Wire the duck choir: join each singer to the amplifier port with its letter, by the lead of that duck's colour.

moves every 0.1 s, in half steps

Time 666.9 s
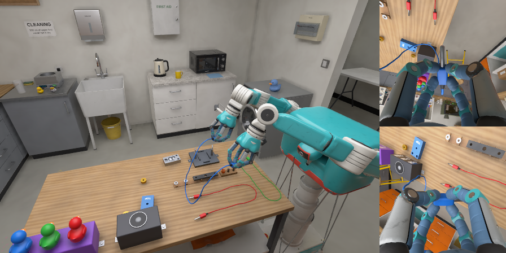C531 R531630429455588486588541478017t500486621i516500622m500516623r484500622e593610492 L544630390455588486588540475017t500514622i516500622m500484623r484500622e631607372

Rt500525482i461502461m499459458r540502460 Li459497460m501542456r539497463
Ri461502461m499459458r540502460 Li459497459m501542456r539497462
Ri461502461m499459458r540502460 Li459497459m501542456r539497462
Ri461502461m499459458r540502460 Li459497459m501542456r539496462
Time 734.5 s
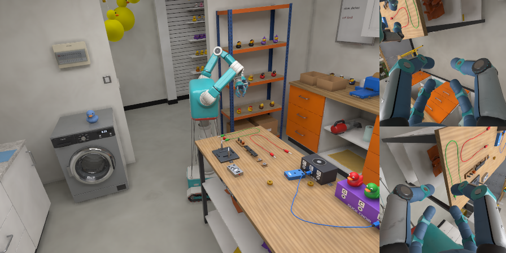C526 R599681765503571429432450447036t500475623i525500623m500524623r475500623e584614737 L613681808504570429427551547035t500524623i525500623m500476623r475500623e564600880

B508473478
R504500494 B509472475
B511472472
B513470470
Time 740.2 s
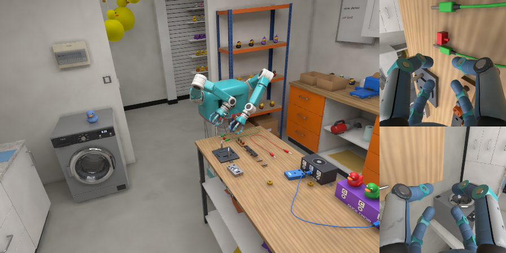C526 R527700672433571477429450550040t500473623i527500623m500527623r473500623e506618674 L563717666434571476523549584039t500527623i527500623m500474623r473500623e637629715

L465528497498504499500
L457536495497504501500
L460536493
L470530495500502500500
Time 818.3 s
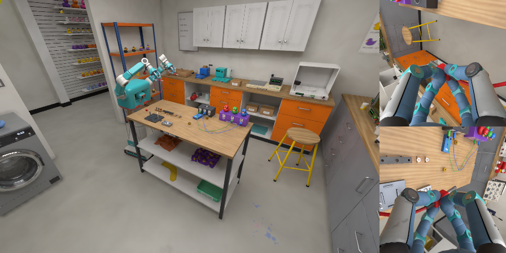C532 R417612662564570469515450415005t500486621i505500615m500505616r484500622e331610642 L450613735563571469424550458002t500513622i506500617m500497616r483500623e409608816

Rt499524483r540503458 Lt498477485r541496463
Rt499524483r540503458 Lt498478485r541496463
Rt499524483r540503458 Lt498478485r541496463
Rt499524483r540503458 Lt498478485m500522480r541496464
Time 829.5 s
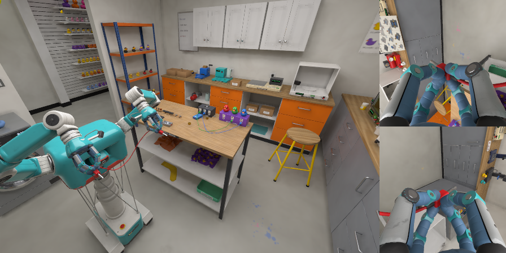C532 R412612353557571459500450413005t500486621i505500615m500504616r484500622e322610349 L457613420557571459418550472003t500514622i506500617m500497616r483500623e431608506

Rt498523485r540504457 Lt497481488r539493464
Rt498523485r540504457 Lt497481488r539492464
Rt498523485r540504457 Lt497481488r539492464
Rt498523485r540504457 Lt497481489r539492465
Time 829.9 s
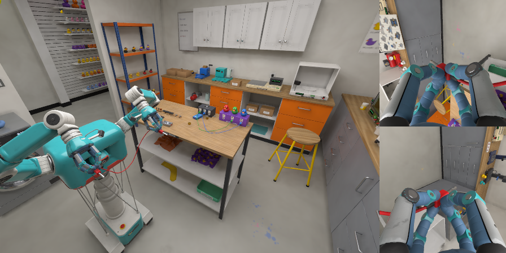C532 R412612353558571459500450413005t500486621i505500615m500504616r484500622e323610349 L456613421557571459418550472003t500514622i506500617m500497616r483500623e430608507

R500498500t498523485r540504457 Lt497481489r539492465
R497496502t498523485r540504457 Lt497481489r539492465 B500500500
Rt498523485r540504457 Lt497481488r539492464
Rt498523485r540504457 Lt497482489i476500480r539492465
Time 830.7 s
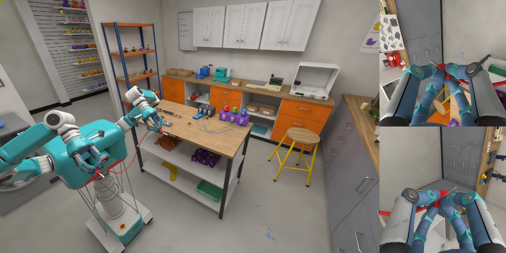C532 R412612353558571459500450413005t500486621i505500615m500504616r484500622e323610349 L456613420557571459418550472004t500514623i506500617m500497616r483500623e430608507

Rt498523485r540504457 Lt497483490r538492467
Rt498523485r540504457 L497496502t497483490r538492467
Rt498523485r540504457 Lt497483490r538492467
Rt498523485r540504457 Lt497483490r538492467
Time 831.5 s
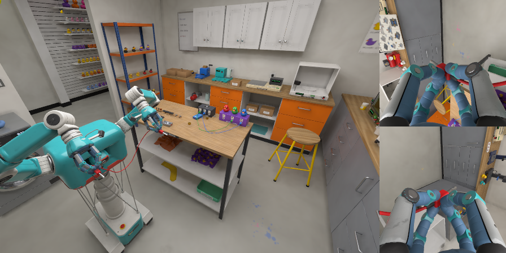C532 R412612353558571459500450413005t500486621i505500615m500504616r484500622e323610349 L456612421557571459418550472004t500514623i506500617m500497616r483500623e430608507

Rt498523485r540504457 Lt497483490r538492467
Rt498523485r540504457 Lt497483490r538492467
Rt498523485r540504457 Lt497483490r538492467
Rt498523485r540504457 Lt497483490r538492467
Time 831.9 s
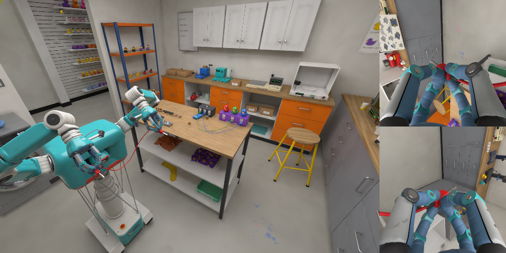C532 R412612353558571459500450413005t500486621i505500615m500504616r484500622e323610349 L456612421557571459418550472004t500514623i506500617m500497616r483500623e430608507

Rt498523485r540504457 Lt497483490r538492467
Rt498523485r540504457 Lt497483490r538492467
Rt498523485r540504457 Lt497483490r538492467
Rt498523485r540504457 Lt497483490r538492467
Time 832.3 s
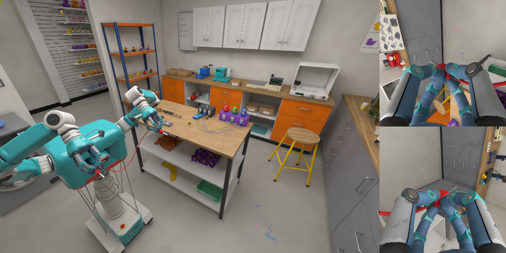C532 R412612353558571459500450413005t500486621i505500615m500504616r484500622e323610349 L456612421557571459418550472004t500514623i506500617m500497616r483500623e430608507

Rt498523485r540504457 Lt497483490r538492467 B502500502
Rt498523485r540504457 Lt497483490r538491467 B506500508
Rt498523485r540504457 Lt497483490r538491467 B512500517
Rt498523485r540504457 Lt497483490r538491467 B519501525
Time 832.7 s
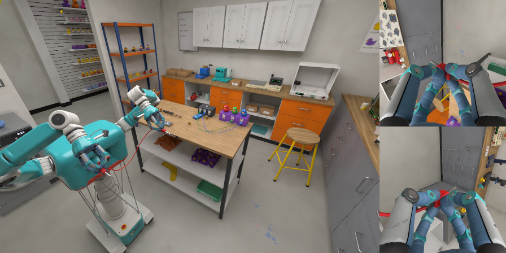C532 R419612355560571462504450414005t500486621i505500615m500504616r484500622e329610347 L460612424559571461419550468004t500514623i506500617m500497616r483500623e431608508

Rt498523485r540504457 L502498503t497483490r538491467 B526502531
R504500500t498523485r540504457 Lt497483490r538491468 B533503535
Rt498523485r540504457 Lt497483490r538491468 B539504540
R503498501t498523485r540504457 Lt497483490r538491468 B544505545
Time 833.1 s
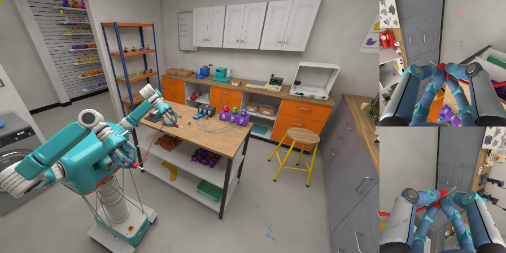C532 R447612362565571471517450415005t500486621i505500615m500504616r484500622e357610341 L478612437564571471425550457004t500514623i506500617m500497616r483500623e435608516

Rt498523485r540504457 Lt497483490r538491468 B548507548
Rt498523485r540504457 Lt497483490r538491468 B553509551
Rt498523485r540504457 Lt497483490r538491468 B556510553
Rt498523485r540504457 L501498502t497483490r538491468 B559512556
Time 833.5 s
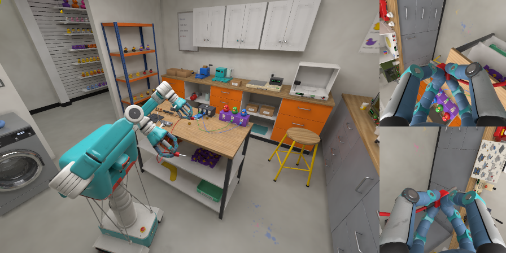C532 R486612378569571486534450421005t500486621i505500615m500504616r484500622e401610339 L500612458569571485436550442004t500514623i506500617m500497616r483500623e441608526

Rt498523485r540504457 Lt497483490r538491468 B562514558
Rt498523485r540504457 Lt497483490r538491468 B564516559
R502498502t498523485r540504457 Lt497483490r538491468 B565517560
R500498502t498523485r540504457 Lt497483490r538491468 B565519560
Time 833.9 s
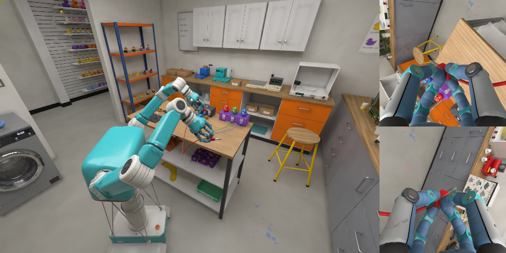C532 R525612406571571503553450431005t500486621i505500615m500504616r484500622e452610347 L520612487571571502452550428004t500514623i506500617m500497616r483500623e446608538

Rt498523485r540504457 Lt497483490r538491468 B566521557
Rt498523485r540504457 Lt497483490r538491468 B565523555
Rt498523485r540504457 Lt497483490r538491468 B562524552
Rt498523485r540504457 Lt497483490r537491468 B558525548
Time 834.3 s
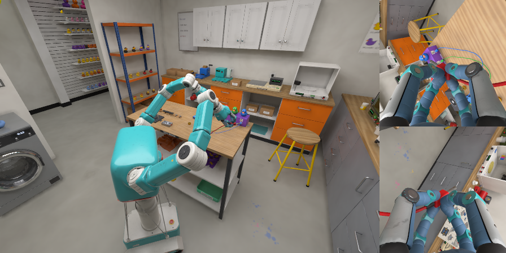C532 R557612440568571518567450445005t500486621i505500615m500504616r484500622e499610366 L533612517568571518469550419004t500514623i506500617m500497616r483500623e449608551

Rt498523485r540504457 Lt497483490r537491468 B554527542
Rt498523485r540504457 Lt497483490r537491468 B549529535
Rt498523485r540504457 Lt497483490r538491468 B544530529
Rt498523485r540504457 Lt497483490r538491468 B537531522
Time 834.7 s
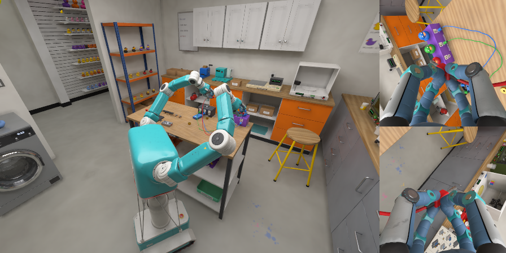C532 R576612470564571530575450457005t500486621i505500615m500504616r484500622e532610388 L539613542564571529483550415004t500514623i506500617m500497616r483500623e451608561

Rt498523485r540504457 Lt497483490r538491468 B531532514
Rt498523485r540504457 Lt497483490r538491468 B524533505
R496494495t498523485r540504457 L497494496t497483490r537491468 B516534497
Rt498523485r540504457 Lt497483490r537491468 B508535489
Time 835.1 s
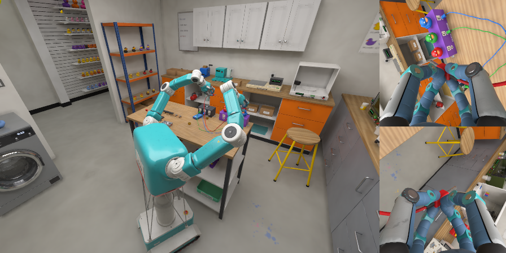C532 R583612484562571534578450463005t500486621i505500615m500504616r484500622e547610401 L541613553562571534490550414004t500514623i506500617m500497616r483500623e451608566

R492494493t498523485r540504457 Lt497483490r537491468 B503536484
Rt498523485r540504457 L496496495t497483490r538491468 B502536492
Rt498523485r540504457 Lt497483490r538491468 B502536512
R499500506t498523485r540504457 Lt497483490r538491468 B504536528
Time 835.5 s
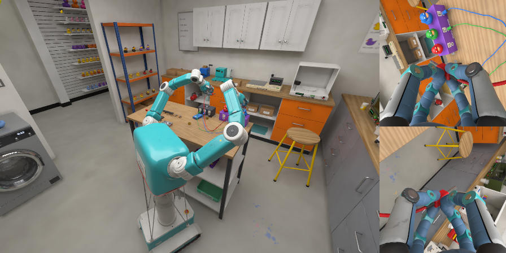C532 R582612489560571537580450466005t500486621i505500615m500504616r484500622e551610404 L538612557561571536494550414004t500514623i506500617m500497616r484500623e450608567

R500500507t498523485r540504457 L500500504t497483490r537491468 B507537537
Rt498522485r540504457 L499498502t497483490r537491468 B510539543
Rt498522485r540504457 Lt497483490r537491468 B511541547
Rt498523485r540504457 Lt497483490r537491468 B512543551
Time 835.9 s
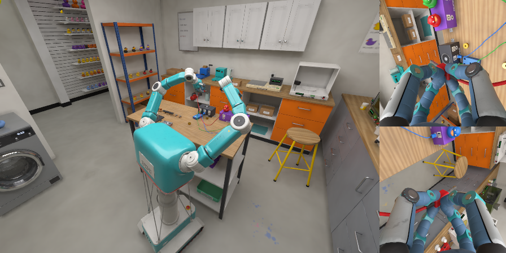C532 R579612518552571548585450482005t500486621i505500615m500504616r484500622e563610427 L522612576552571547510550414004t500514623i506500617m500497616r483500623e434608569

Rt498523485r540504457 Lt497483490r537491468 B512545551
Rt498522485r540504457 Lt497483490r537491468 B512547549
Rt498522485r540504457 Lt497483490r537491468 B511550543
Rt498522485r540504457 Lt497483490r537491468 B509552534
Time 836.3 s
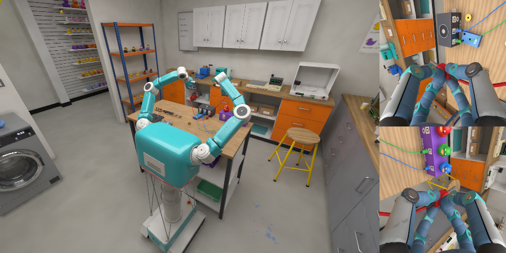C532 R570612548541571557587450499005t500486621i505500615m500504616r484500622e573610456 L503612593542571557528550418004t500514623i506500617m500497616r483500623e418608567

Rt498522485r540504457 Lt497483490r537491468 B506554524
Rt498522485r540504457 Lt497483490r537491468 B503556512
Rt498522485r540504457 Lt497483490r537491468 B501558497
R499494494t498522485r540504457 Lt497483490r537491468
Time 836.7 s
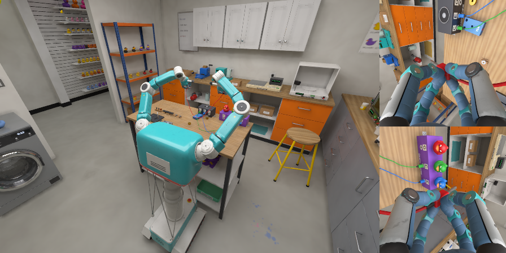C532 R566612558538571560586450505005t500486621i505500615m500504616r484500622e576610470 L496612598538571559533550420004t500514623i506500617m500497616r483500623e411608566

Rt498522485r540504457 L500496493t497483490r537491468
Rt498522485r540504457 Lt497483490r537491468
Rt498522485r540504457 L494496502t497483489r537491468
Rt498522485r540504457 Lt497483489r537491468
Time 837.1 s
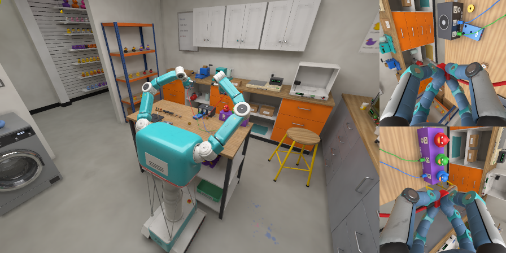C532 R566612555538571560586450504005t500486621i505500615m500504616r484500622e575610464 L497612596539571559532550419004t500514623i506500617m500497616r483500623e414608567

Rt498522485r540504457 Lt497483489r537491468
Rt498522485r540504457 Lt497482489i476500480m500521482r539491466
Rt498522485r540505457 Lt497481488i475500479m500522480r540492462
Rt498522485r540505457 Lt497481488r540492462
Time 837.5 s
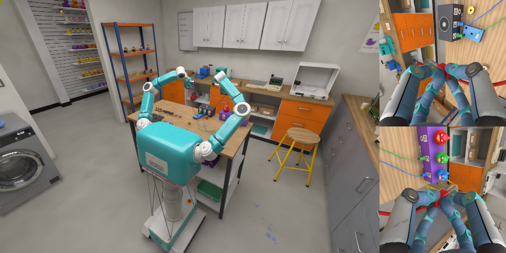C532 R570612551540571558587450501005t500486621i505500615m500504616r484500622e575610464 L502613595541571558529550418004t500514622i506500617m500497616r484500623e415608568

Rt498522485r540505457 Lt497481488r539492465
R497498502t498522485r540505457 L497498502t497481488r539492465 B501500501
R500498500t498522485r540505457 L501500502t497481488r539492465
R508496490500502500500t498522485r540505457 L511500495500502500500t497481488r539492464
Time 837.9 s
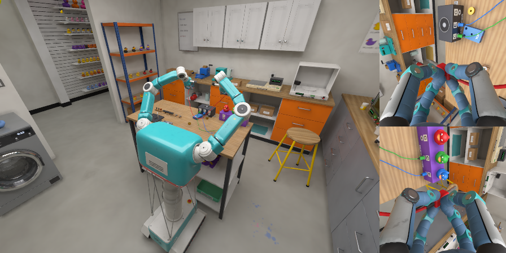C532 R570612552540571558587450501005t500486621i505500615m500504616r484500622e575609463 L502613596540571558529550418004t500514622i506500617m500497616r484500623e416608568

R503496493500502500500t498522485r540505457 L501496494500502500500t497481488r539492464
R490496499t498522485r540505457 L492496498t497481488r539492464
R491520511t498522485r540505457 L501516504t497481488r539492464
R492548524500498500500t498522485r540505457 L512546511500498500500t497481488r539492464
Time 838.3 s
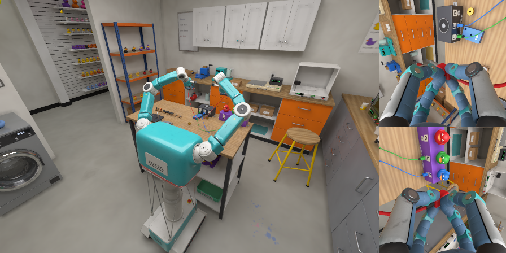C532 R569615553540571558587450501005t500486621i505500615m500504616r484500622e576610464 L502616596541571557529550418004t500514622i506500617m500497616r484500623e415609569

R484572537t498522485r540505457 L515568519t497481488r539492464
R477584542500498500500t498522485r540505457 L517578522502498499500t497481488r539492464
R477590542t498522485r540505457 L519584521502498499500t497481488r539492464
R479592543500498500500t498522485r540505457 L519588521500498500500t497481488r539491464
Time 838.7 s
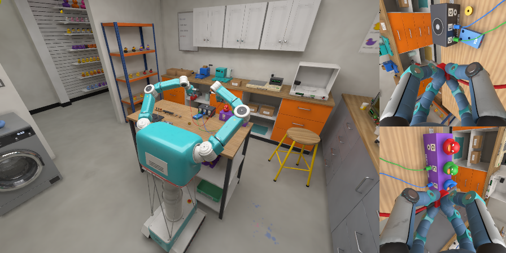C532 R565634562540571559586450502005t500486621i505500615m500504616r484500622e578617469 L507633601540571558531550419004t500514622i506500617m500497616r484500623e415615573

R478592546t498522485r540505457 L520590523500498500500t497481488r539491464
R477592544500496500500t498522485r540505457 L520588523500498500500t497481488r539491464
R483594543t498522485r540505457 L518588524500498500500t497481488r539491464
R491594540t498522485r540505457 L518586524t497481488r539491464e511534517
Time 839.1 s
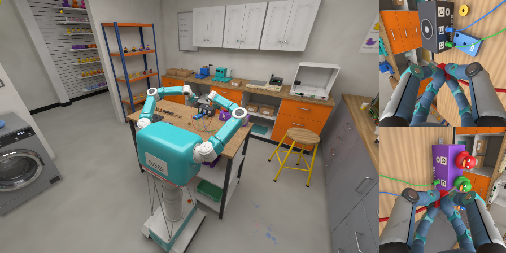C532 R561655572539571559586450504005t500486621i505500615m500504616r484500622e578625477 L511653606539571559532550419004t500514622i506500617m500497616r484500623e418623578

R501596538t498522485r540505457 L517588525t497481488r539491464e513534515
R509596535t498522485r540505457 L516586528t497481488r539491464
R515598533t498522485r540505457 L516584528t497481488r539491464
R519596531500498500500t498522485r540505457 L516584528t497481488r539491464
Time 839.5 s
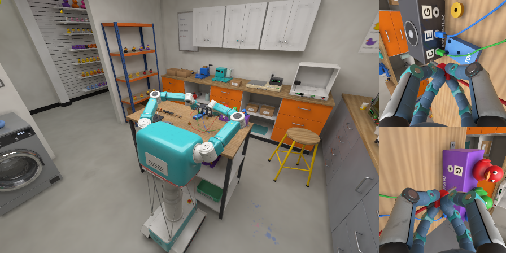C532 R564677580539571559586450504005t500486621i505500615m500504616r484500622e578636484 L515673612539571559531549419003t500514622i506500617m500497616r484500623e421632582

R520588530t498522485r540505457 L516576528502498499500t497481488r539491464
R519580531t498522485r540505457 L516566528t497481488r539491464
R517560529t498522485r540505457 L515550526t497481488r539491464
R518542526t498522485r540505457 L514536524t497481488r539491464
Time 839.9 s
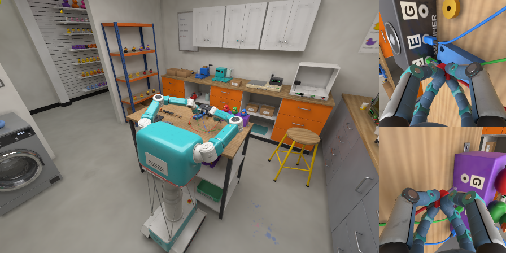C532 R568693587538571559587450504005t500486621i505500615m500504616r484500622e577647488 L519686619539571559532550420003t500514622i506500617m500497616r484500623e426640584

R511520517t498522485r540505457 L507518514t497481488r539491464
R503504505t498522485r540505457 L502504503t497481488r539491464
Rt498522485r540505457 L499496498t497481488r539491464
Rt498522485r540505457 Lt497481488r539491464
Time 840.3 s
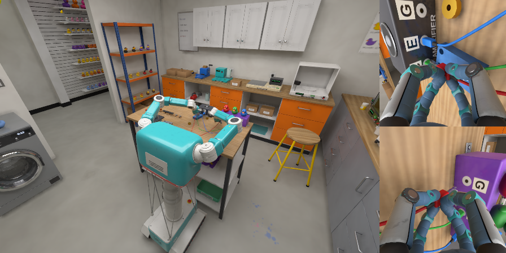C532 R569695588538571559587450504005t500486621i505500615m500504616r484500622e577649489 L520688620539570559532550420003t500514622i506500617m500497616r484500623e427642584

Rt498522485r540505457 Lt497481488r539491464
Rt498522485r540505457 Lt497481488r539491464
Rt498522485r540505457 Lt497481488r539491464
Rt498522485r540505457 Lt497481488r539491464
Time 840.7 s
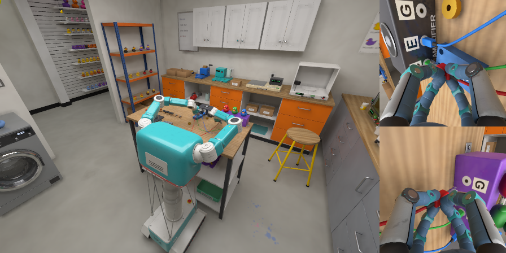C532 R569695588538571559587450504005t500486621i505500615m500504616r484500622e577649489 L520688620539570559532550420003t500514622i506500617m500497616r484500623e427642584

Rt498522485r540505457 Lt497481488r539491464
Rt498522485r540505457 Lt497481488r539491464
R507500510505500497500t498522485r540505457 Lt497481488r539491464
R517506525512502492500t498522485r540505457 Lt497481488r539491464
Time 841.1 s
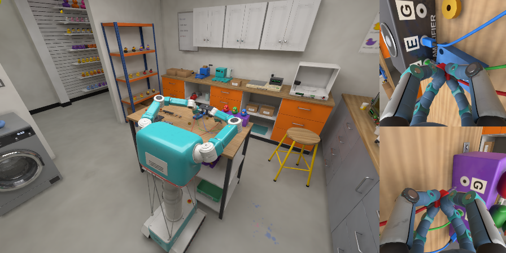C532 R570695590540569561586449502005t500486621i505500615m500504616r484500622e576649490 L520688620539570559532550420003t500514622i506500617m500497616r484500623e427642584

R519508531513502491500t498522485r540505457 Lt497481488r539491464
R514502524508500494500t498522485r540505457 Lt497481488r539491464
R511498517505500497500t498522485r540505457 Lt497481488r539491464
R509498513t498522485r540505457 Lt497481488r539491464
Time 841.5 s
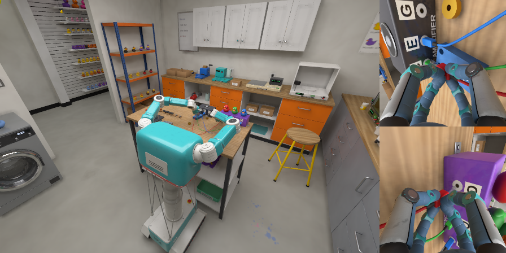C532 R574696595543563565584445499005t500486621i505500615m500504616r484500622e574652492 L520688620539570559532550420003t500514622i506500617m500497616r484500623e427642584

R508498512t498522485r540505457 Lt497481488r539491464
R508496512t498522485r540505457 Lt497481488r539491464
R504496507t498522485r540505457 Lt497481488r539491464
R501496502t498522485r540505457 Lt497481488r539491464
